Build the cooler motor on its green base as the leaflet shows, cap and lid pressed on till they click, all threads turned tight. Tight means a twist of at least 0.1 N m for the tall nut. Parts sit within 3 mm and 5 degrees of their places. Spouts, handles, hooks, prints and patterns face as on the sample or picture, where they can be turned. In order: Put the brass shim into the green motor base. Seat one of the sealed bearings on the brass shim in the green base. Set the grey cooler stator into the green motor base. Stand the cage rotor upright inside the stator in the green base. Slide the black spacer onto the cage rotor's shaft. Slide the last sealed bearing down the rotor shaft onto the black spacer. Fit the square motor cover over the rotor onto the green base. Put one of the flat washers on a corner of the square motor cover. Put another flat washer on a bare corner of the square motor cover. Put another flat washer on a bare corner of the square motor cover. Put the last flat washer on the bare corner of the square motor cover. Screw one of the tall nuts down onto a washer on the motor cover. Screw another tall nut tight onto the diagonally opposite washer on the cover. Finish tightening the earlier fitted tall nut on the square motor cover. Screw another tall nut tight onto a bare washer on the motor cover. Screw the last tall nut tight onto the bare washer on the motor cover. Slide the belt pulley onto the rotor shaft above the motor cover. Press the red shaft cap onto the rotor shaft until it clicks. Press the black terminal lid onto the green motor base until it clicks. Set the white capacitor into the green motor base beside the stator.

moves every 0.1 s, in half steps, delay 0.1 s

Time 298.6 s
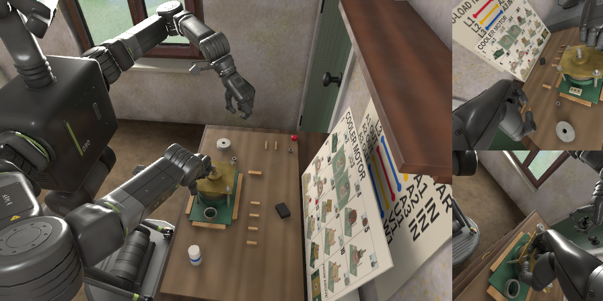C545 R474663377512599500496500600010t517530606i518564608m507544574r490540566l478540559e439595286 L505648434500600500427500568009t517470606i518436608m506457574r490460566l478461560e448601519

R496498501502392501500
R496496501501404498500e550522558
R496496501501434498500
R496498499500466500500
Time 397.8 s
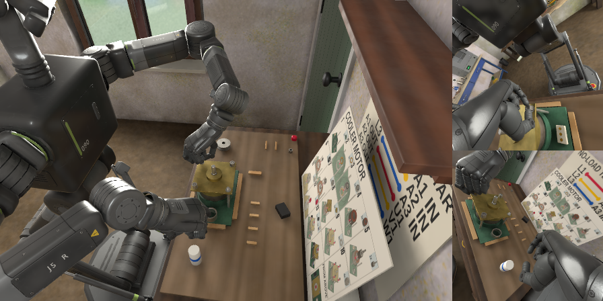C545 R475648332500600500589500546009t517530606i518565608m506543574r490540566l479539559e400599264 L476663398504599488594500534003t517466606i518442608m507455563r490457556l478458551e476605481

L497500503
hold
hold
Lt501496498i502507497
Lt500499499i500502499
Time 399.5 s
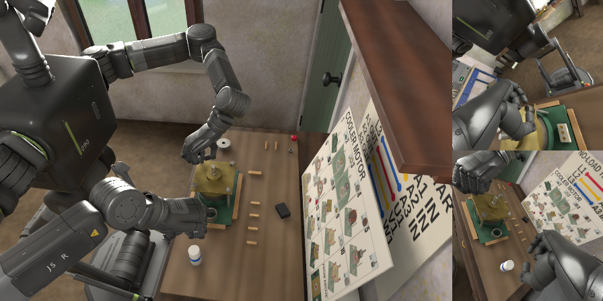C545 R475648333500600500589500546009t517530606i518565608m506543574r490540566l479539559e400599264 L476663398502599488598500521010t517471606i518436608m507456570r490460562l478460556e477606477

L499498502500438500500r500500502e481486549
L499498502501410498500m500500501r500500502l500500502
L499498504501396498500r500500502
L499498504498396499500e464462565
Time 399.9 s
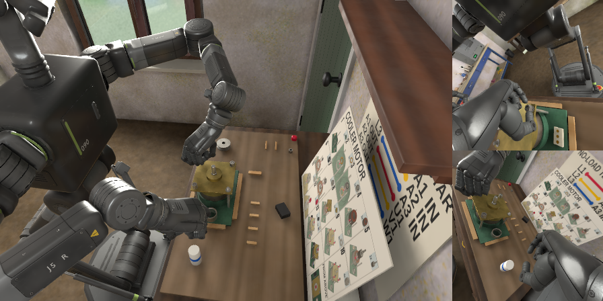C545 R475648332500600500589500546009t517530606i518565608m506543574r490540566l479539559e400599264 L476663398506599490588500548009t518470606i518436608m507456573r490460564l479461559e474604486

L499496502498400499500r500500501e465434542
L500498500498414499500
L500496500498428499500e476424503
L499498502498438501500
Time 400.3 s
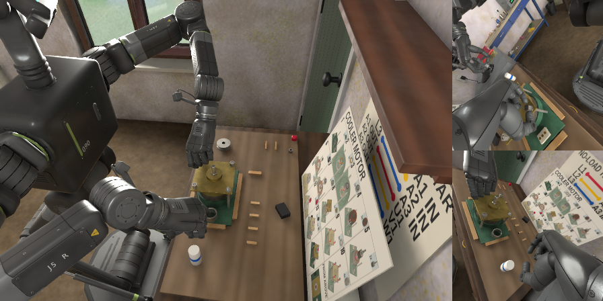C545 R475648333500600500589500546009t517530606i518565608m506543574r490540566l479539559e400600264 L477663398512599497531499595009t518470606i518436608m507456574r490460566l479461560e467593495

L499498502499442502500e487444486
L498498501499442502500e497486495
L498500501500436500500e509530505
L499498502500432500500e518564509
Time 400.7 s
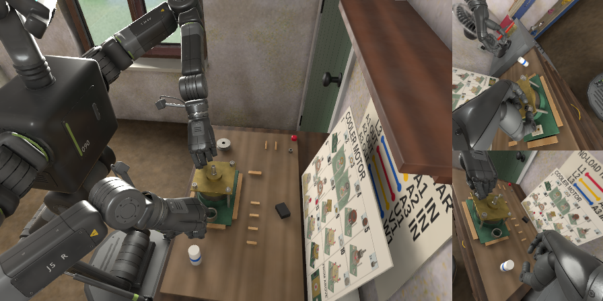C545 R475648333500600500589500546009t517530606i518565608m506543574r490540566l479539559e400600264 L477663399512599502491499600009t518470606i518436608m507456574r490460566l479461560e465583493

L504498501500428500500e525568493
L504496501501416498500
L502498501501402498500
L500498500499392498500
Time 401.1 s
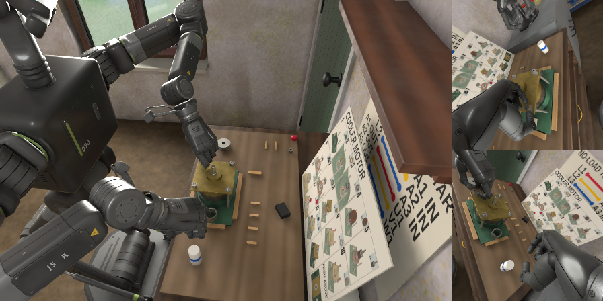C545 R475648333500600500589500546009t517530606i518565608m506543574r490540566l479539559e400600264 L477664399510599507451499587009t518470606i518436608m507456574r490460566l479461560e469595492

L499498502500384500500e542498387
L498498501500382500500
L497498503502382501500e521482373
L497502503502380501500e506456379
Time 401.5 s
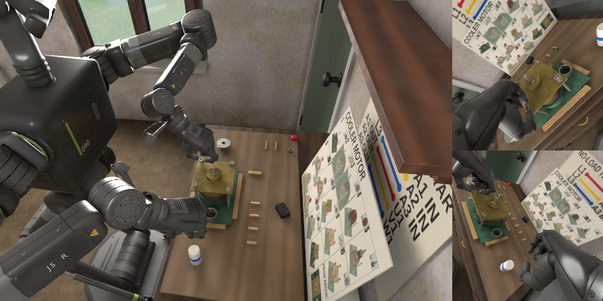C545 R475648333500600500589500546009t517530606i518565608m506543574r490540566l479539559e400600264 L477663399503599511405500530009t518470606i518436608m507456574r490460566l479461560e477595472

L499498504502380499500e495450390
L497498503502380501500e489460409
L494498505502382501500e483460422
L497498503502394501500e485466445
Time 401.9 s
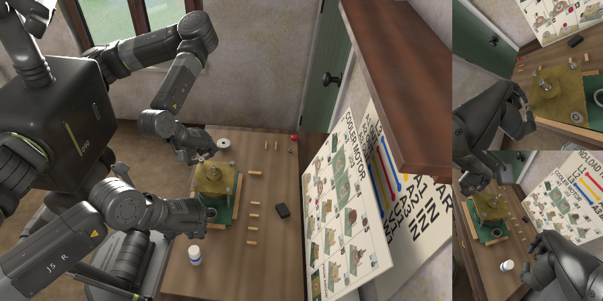C545 R475648332500600500589500546009t517530606i518565608m506543574r490540566l479539559e400600264 L476663399494599510413500451009t518470606i518436608m507456574r490460566l479461560e477588451

L498498501500412500500e485470460
L499498502500442500500e488478476
hold
L499498504500494500500
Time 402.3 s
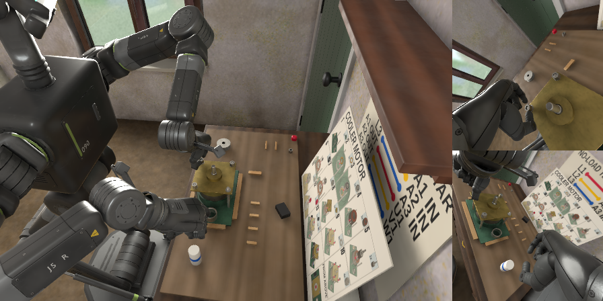C545 R475648333500600500589500546009t517530606i518565608m506543574r490540566l479539559e400600264 L476663399489599504467500406009t518470606i518436608m507456574r490460566l479461560e474582443

hold
hold
Lt500496500i500504500
Lt500495500i501505500
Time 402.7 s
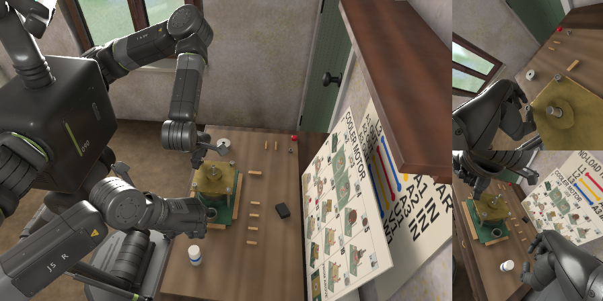C545 R475648333500600500589500546009t517530606i518565608m506543574r490540566l479539559e400600264 L476663400489599504470500405009t518470606i518436608m507456574r490460566l479461560e474581442

L498498501
Lt500502500i501505500
Li500505500
Lt500502500i499500500
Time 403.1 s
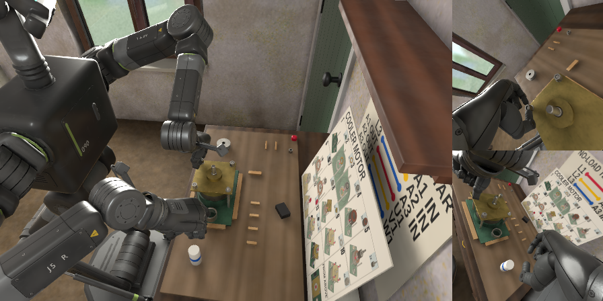C545 R475648332500600500589500546009t517530606i518565608m506543574r490540566l479539559e400600264 L476663399489599504470500405004t518467607i519441608m507456574r490460566l479461560e474581442

Lt500497498i500502498m500500499l500500499
Lt501494497i501504497m500500497r500500497l501500497
Lt501491496i502507496
Li501507497m500500497r500500497
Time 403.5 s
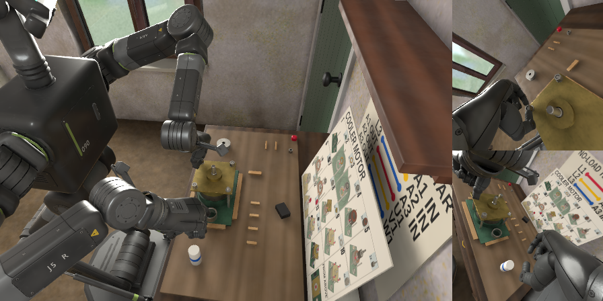C545 R475648333500600500589500546009t517530606i518565608m506543574r490540566l479539559e400600264 L476663399489599504469500405003t518467606i518442607m507456573r490460565l479461559e474581442

L499498502500508500500m500500497r500500497l501500497
L501498502500534500500t500493497m500500497
L501500502500564500500i501508496m500500497r500500497
L501500502500592500500m500500497r500500497l500500498
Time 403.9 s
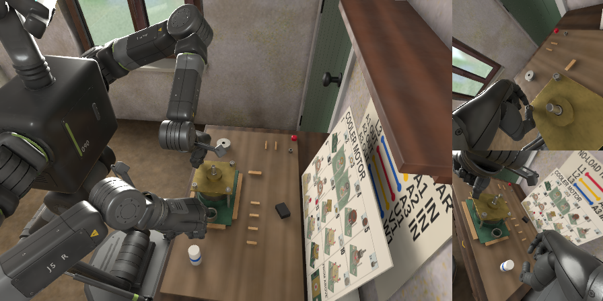C545 R475648333500600500589500546009t517530606i518565608m506543574r490540566l479539559e400600264 L476663399489599504466500406002t518466606i518442608m507456569r491460562l479461556e474581442

L501500502500610500500e492474535
L501500502500616500500i502508496m500500497r499499498l500499498
L502500501500618500500
L500500500499618502500e492486583
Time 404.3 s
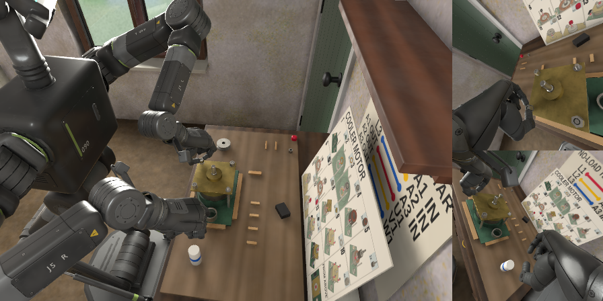C545 R475648333500600500589500546009t517530606i518565608m506543574r490540566l479539559e400600264 L476663400495599511411500454002t518466606i518442608m507456566r491460558l479461553e472577449

L500500500499616502500m500499498r500499499l500499499
L500500500500618500500e484500610
L498500499500618500500
L498500499500618500500r500499499l500499499e470508610
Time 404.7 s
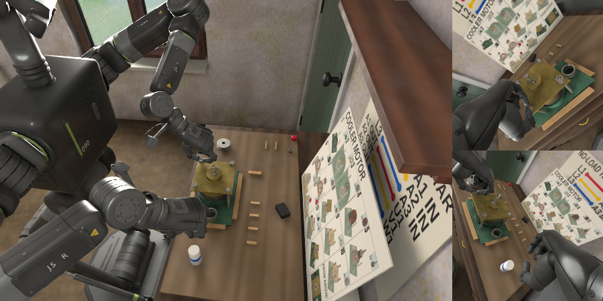C545 R475648333500600500589500546009t517530606i518565608m506543574r490540566l479539559e400600264 L477663399504599512406499533003t517466606i519442608m507455563r490459557l479459552e470575468

L496500499500614500500
L496500501498596499500e467480549
L496500501498578501500t501494497r499499499
L494502500499568502500
